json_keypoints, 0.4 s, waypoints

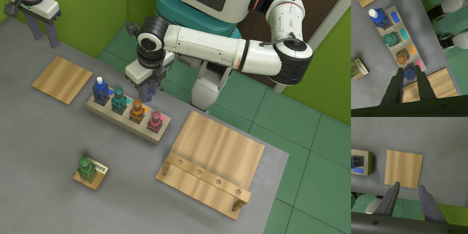R 433 -324 188, 0 0 -100, 6 -100 0, 47. L 425 33 189, 0 1 -100, -96 27 1, 27. Base. Camera 869 256 1008, -46 -13 -88, -49 86 13
{"right": {"points": [433.0, -324.0, 307.9, 430.7, -290.9, 187.9, 434.8, -357.5, 188.0]}, "left": {"points": [425.7, 32.4, 309.3, 402.4, 39.6, 189.4, 448.1, 26.8, 189.2]}, "base": [0.0, 0.0, 0.000]}

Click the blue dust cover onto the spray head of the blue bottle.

{"right": {"points": [433.1, -324.4, 307.7, 430.9, -290.8, 187.8, 435.3, -357.4, 187.6]}, "left": {"points": [438.4, -57.9, 340.0, 420.6, -53.1, 219.9, 456.8, -63.3, 220.1]}, "base": [-0.1, 0.0, 0.000]}
